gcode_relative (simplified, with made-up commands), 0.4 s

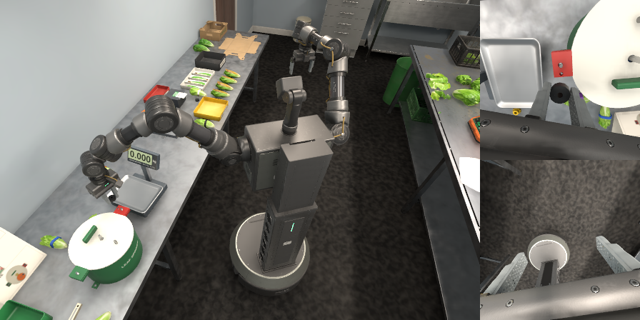R 564 -285 362, 0 0 -100, 0 -100 0, 110. L -4 774 227, 0 0 -100, -66 76 0, 29. Base. Camera -753 446 1146, 66 -19 -73, -26 -97 2

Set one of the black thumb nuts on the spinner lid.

T2 G91 G1 X-5.4 Y-6.4 Z0.3 A0.2 B-0.1 C3.4 S0.3
